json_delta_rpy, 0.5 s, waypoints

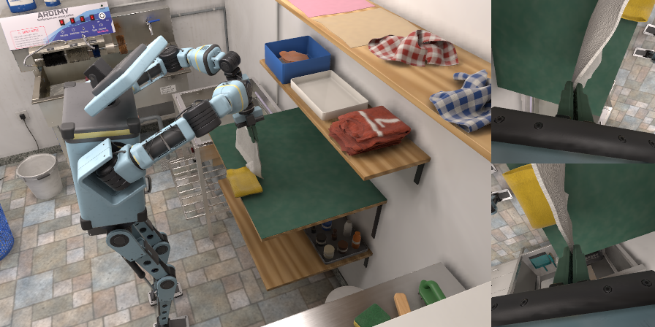R 535 -94 1137, 14 -27 -95, 99 -1 15, 3. L 566 168 1153, 20 0 -98, -98 1 -20, 3. Base. Camera 152 -1346 2092, 20 74 -64, 95 -30 -5

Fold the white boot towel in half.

{"right": {"position": {"x": 1.4, "y": 0.4, "z": 1.0}, "rotation": {"roll": 0.0, "pitch": 0.1, "yaw": 0.0}}, "left": {"position": {"x": 2.4, "y": -0.6, "z": 0.3}, "rotation": {"roll": 0.2, "pitch": -0.6, "yaw": -0.1}, "grip": 0.00}, "base": {"forward": 0.0, "left": 0.2, "turn_left": 0.0}}
